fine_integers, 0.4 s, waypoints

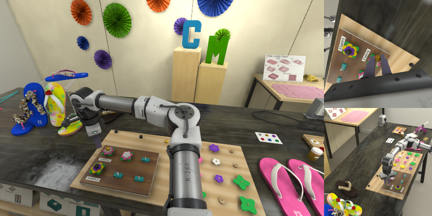R 589 446 91, 1 0 -100, 62 78 1, 17. Base. Camera 254 30 555, 80 29 -53, 34 -94 0
58889,44554,9085,10384,29598,92,1681,0,0,0

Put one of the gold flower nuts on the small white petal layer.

59813,38412,9352,-4691,31084,-31,1093,-43,-40,-1
